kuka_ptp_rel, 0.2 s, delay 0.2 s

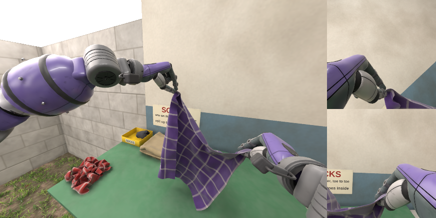R joints 111 46 -74 137 18 -86 111, 536 -58 1128, 61 41 -68, 79 -34 51, 0, tips 14 45 124, 21 52 126, 4 51 125, -13 47 122. L joints 149 69 -86 119 67 -42 44, 545 171 1303, 67 -28 -69, -62 30 -72, 0, tips 14 -43 124, 17 -54 125, 6 -45 62, -10 -43 56. Torso joints 406. Base. Head 25 15. Camera 179 39 1335, 87 41 -26, 42 -91 0

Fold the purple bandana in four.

R: PTP_REL {A1 2.01, A2 4.58, A3 1.82, A4 1.99, A5 5.65, A6 3.85, A7 -5.30}
L: PTP_REL {A1 0.01, A2 1.18, A3 0.90, A4 -0.47, A5 9.54, A6 -0.73, A7 -9.32}
L: SET_thumb({thumb_x 0.4, thumb_y -5.6, thumb_z -3.1})
L: SET_index({index_x 1.1, index_y 4.9, index_z -2.8})
